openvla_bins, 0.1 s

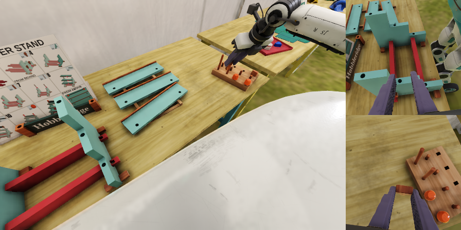R 281 -255 606, -10 14 98, 97 -20 13, 31. L -543 169 157, 54 7 84, 61 65 -45, 30. Base. Head -31 55. Camera 516, 0 -57 -82

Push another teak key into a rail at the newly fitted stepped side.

113 135 124 127 120 117 0 128 128 128 128 128 128 61 128 128 128 128 128
